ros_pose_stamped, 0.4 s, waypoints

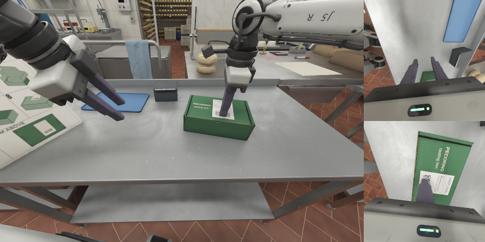R 520 -51 910, 4 0 -100, 100 1 4, 0. L 391 258 968, 40 -12 -91, 86 38 33, 44. Base. Head 13 41. Camera 152 18 1171, 73 16 -66, 22 -98 0
right_pose: {position: {x: 0.5196, y: -0.0512, z: 0.9098}, orientation: {x: 0.703, y: 0.711, z: 0.017, w: 0.015}}
right_gripper: {position: 0.0000}
left_pose: {position: {x: 0.3906, y: 0.2579, z: 0.9675}, orientation: {x: 0.553, y: 0.805, z: 0.065, w: 0.206}}
left_gripper: {position: 0.0441}
base: {forward: 0.0000, left: 0.0000, turn_left: 0.000}
head: {pan: 0.219, tilt: 0.721}

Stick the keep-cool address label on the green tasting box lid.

right_pose: {position: {x: 0.5196, y: -0.0512, z: 0.9238}, orientation: {x: 0.703, y: 0.711, z: 0.017, w: 0.016}}
left_pose: {position: {x: 0.3928, y: 0.2572, z: 0.9681}, orientation: {x: 0.553, y: 0.805, z: 0.067, w: 0.204}}
base: {forward: 0.0000, left: -0.0002, turn_left: 0.000}
